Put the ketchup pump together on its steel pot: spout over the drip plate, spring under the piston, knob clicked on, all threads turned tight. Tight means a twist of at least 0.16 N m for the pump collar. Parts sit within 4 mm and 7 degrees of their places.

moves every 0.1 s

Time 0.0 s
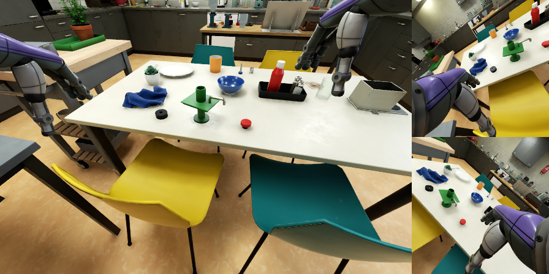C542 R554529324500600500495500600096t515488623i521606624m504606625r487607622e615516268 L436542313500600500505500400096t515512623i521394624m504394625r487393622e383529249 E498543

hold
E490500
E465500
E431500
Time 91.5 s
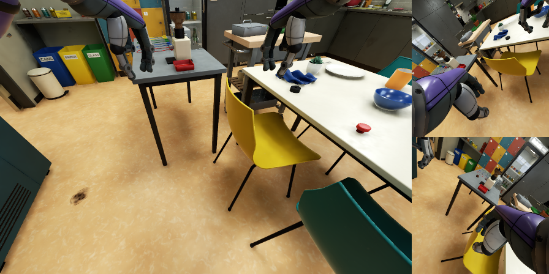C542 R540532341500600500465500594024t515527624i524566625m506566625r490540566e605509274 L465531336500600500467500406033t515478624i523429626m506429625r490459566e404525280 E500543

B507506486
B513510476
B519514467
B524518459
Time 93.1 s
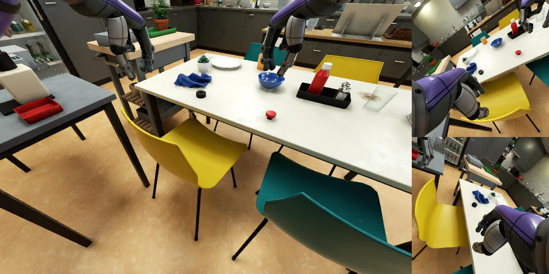C542 R540531341500600500465500594024t515527624i524566625m506566625r490540566e605509274 L465531336500600500467500406033t515478624i523429626m506429625r490459566e404525280 E500543

B544530424
B541529427
B539528429
B537526435
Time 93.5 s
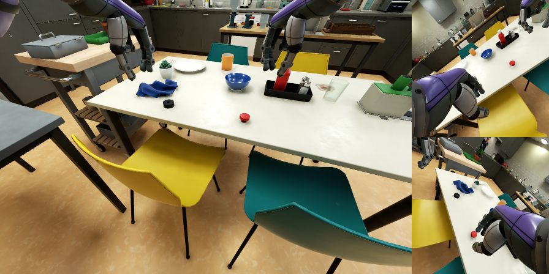C542 R540531341500600500465500594024t515527624i524566625m506566625r490540566e605509274 L465531336500600500467500406033t515478624i523429626m506429625r490459566e404525280 E500543

B533524442
B529522448
B524518457
B521515463
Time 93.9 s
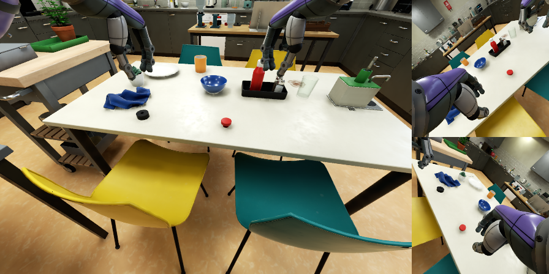C542 R540531341500600500465500594024t515527624i524566625m506566625r490540566e605509274 L465531336500600500467500406033t515478624i523429626m506429625r490459566e404525280 E500543

B516512471
B511509480
B505505490
hold
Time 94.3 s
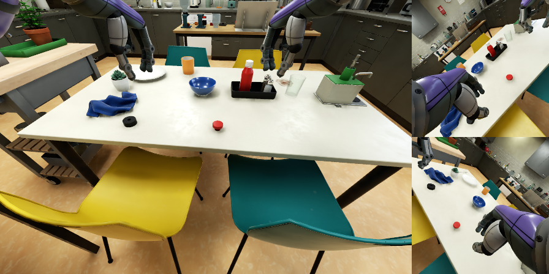C542 R540531341500600500465500594024t515527624i524566625m506566625r490540566e605509274 L465532336500600500467500406033t515478624i523429626m506429625r490459566e404525280 E500543

hold
hold
hold
R497506503t500498500i500502500m500502500 L496506504500498500500t500501500i500498500m500498500
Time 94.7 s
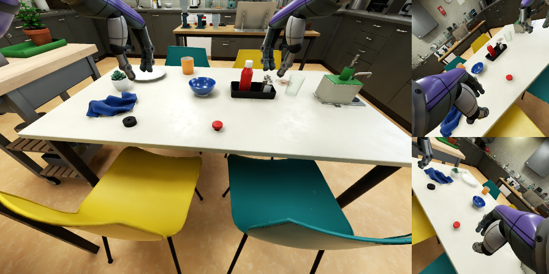C542 R540531341500600500465500594024t515527624i524566625m506566625r490540566e605509274 L465531336500600500467500406033t515478624i523429626m506429625r490459566e404525280 E500543

R493513507500501500500t500492500i500508500m500508500 L491512509500495500500t500507500i500493500m500492500
R488523512500502500500t500487500i500513500m500513500 L485521515500491500500t500513500i500488500m500487500
R484531516500503500500t500489500i500511500m500511500 L479527520500488500500t500513500i500487500m500487500
R483536519500504500500 L476532524500486500500t500509500
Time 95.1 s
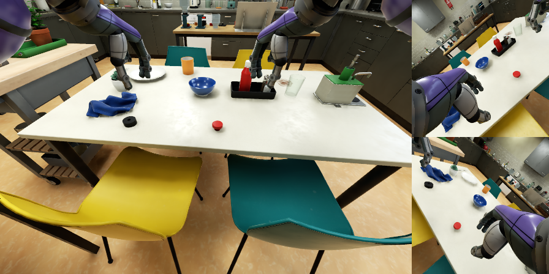C542 R536540345500600500467500595047t515516624i524578625m506578625r490540566e602512278 L459540342500600500478500402056t515489625i523418626m507417625r490459566e402529278 E500543

R481539521500504500500 L474535526500484500500
R479540521500504500500i500501500m500501500 L474536526500484500500
R479541521501504500500 L474536526500484500500
R480540521501503500500e480513516 L474535526501484500500
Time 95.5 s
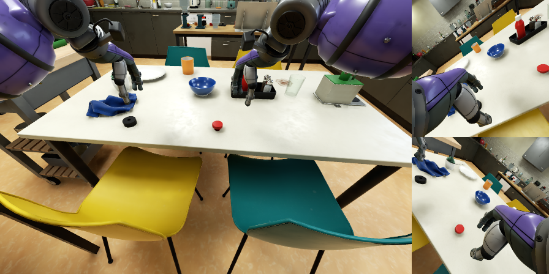C542 R527558354500600500473500596052t515514624i524580625m506580625r490540566e594518286 L448555353500600499502499400064t515493625i523414626m507414625r490459566e401535277 E500543

R480539521500503500500 L474535525501485500500e501510500
R480539521500504500500 L474535525501485501500
R480539520501504500500 L474535526500484501500
R482537519501503500500 L474537526500484500500
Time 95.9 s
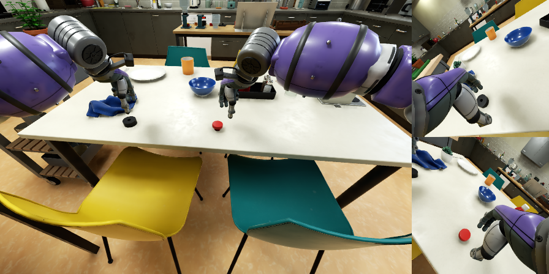C542 R518575363501600499479501598052t515514624i524580625m506580625r490540566e583525293 L436570364500600499525499403064t515493625i523414626m507414625r490459566e403540278 E500543

R484532517501503500500 L474535526501485500500
R488523512 L477532524501486500500
R492516508500502501500 L479529522501487500500
R497507504 L485521515500490501500
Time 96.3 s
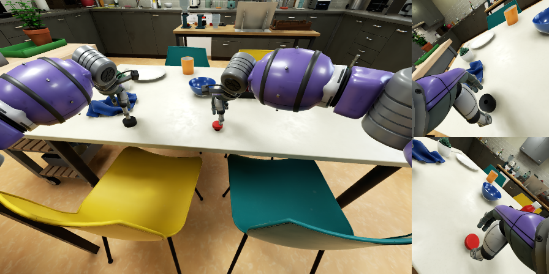C542 R513586369500600500482500598052t515514624i524580625m506580625r490540566e575531296 L426585374501600500545499411064t515493625i523414626m507414625r490459566e409545282 E500543

R499502501501500500500 L491513510500494501500
L496506505501497500500
hold
L500500500
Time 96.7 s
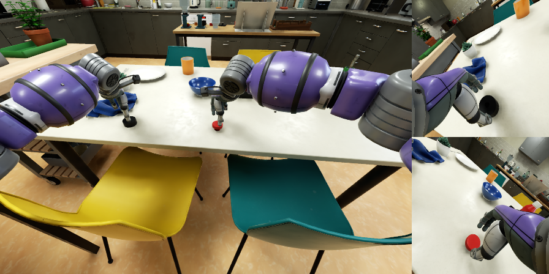C542 R512586369500600500482500598052t515514624i524580625m506580625r490540566e575531296 L423588377500600500551500414064t515493625i523414626m507414625r490459566e411546284 E500543

hold
R500501500t500501500 L500501500t500498500i500501500m500502500
R500504499t501506500i500498500m500498500r500500499 L500505500t500496500i500500499
R500509499t500502500r500499500 L500510500t500491500i500503500m500504500r500500498
R500513500t500503500i500498500r500500499 L501514501t500500499i500499500m500501500r500501500
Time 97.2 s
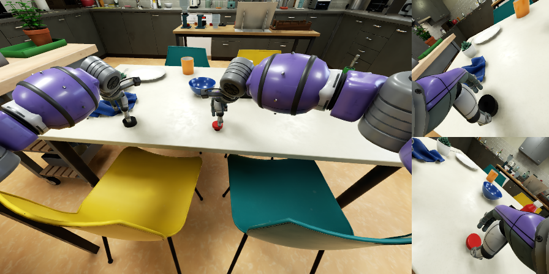C542 R512588369500600501482500598047t515517624i524579625m506579625r490540566e575532296 L423590377500600500551500414058t515489625i523415625m506416625r490459566e411547283 E500543

R500514500t500499500m500499500r500500501 L501515501t500502500i500502500e501503500
R500513500 L501514500i500501500r500500501
R500510500t500502500i500497500m500497500 L499511500t500497500i500502500m500503500
R500505500t500505500i500495500m500495500 L500506500t500495500i500505500m500505500
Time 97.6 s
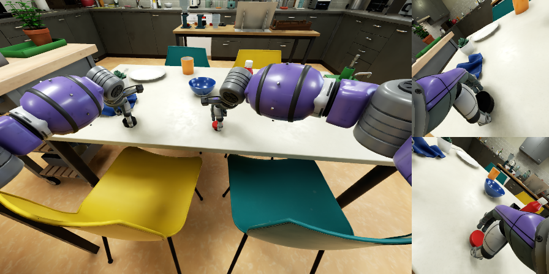C542 R512593369500600500482500598047t515516624i524578625m506578625r490540566e574535296 L423596377500600500550500414059t515490624i523416625m506416625r490460566e412549283 E500543

Ri500495500m500495500 L500502500500501500500t500495500m500505500
Rt500504500i500495500m500495500 Lt500496500i500505500m500505500
Rt500504500i500495500m500495500 L500500500500499500500t500496500i500505500m500505500
Rt500499500i500495500m501500500 L500500500500499500500t500501500i500505500m500502500
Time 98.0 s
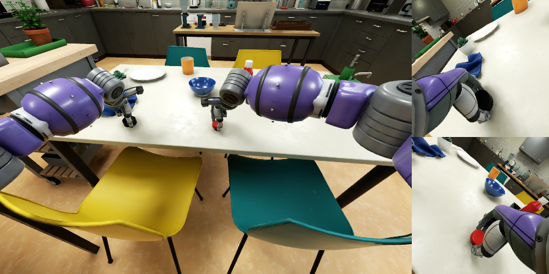C542 R512594369500600500482500598036t515520625i524572625m506572625r490540567e574535296 L423597377500600500550500414048t515485624i523422626m506422626r490460566e412549283 E500543

Rt500506499i500498500m500498499r500500499 Li500505500m500500499
Rt501514497i499496499m500495498r500500497 Lt500495499i500501499m500503499
Rt502520495i499494498m499492497 Lt501486498i500503499m500506498r500500497
R500499500t502517496i499493498r500500497 L500498500t501481497i499506499m500508498
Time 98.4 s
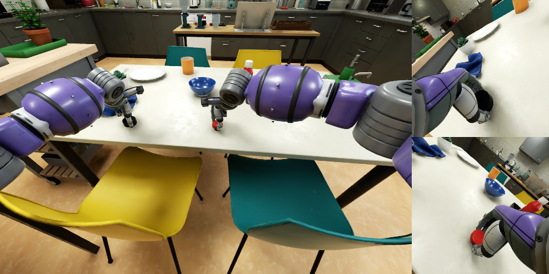C542 R512594369500600500482500598034t515522624i524571625m506572625r490540564e574535296 L423597377500600500551500414046t515485624i524424625m506424625r490460565e412549283 E500543

R500492500t501517496i499491498m500491498r500500497 L500492499i499508499m500509498r500500497
R501483499r500500497 L501482498t501483497i499509499m499510498r500500497
R507472494500499500500r500500497 L502471492
R512463489500497500500 L504462485t501482497r500500497
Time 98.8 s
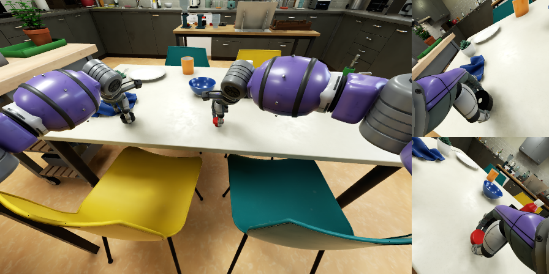C542 R514587368500600501481499598034t515523624i524571625m506571625r490540560e577531295 L424589375500600500550500414044t515484624i524425625m506424625r490460561e410547282 E500543

R518458484499497500500i499491498r500501497 L505456479m500509498r500499497
R520456481499496500500 L507454475e484481491
R521455480500496500500 L507453473r500499497
R521456479500496500500r500501498 L507453473
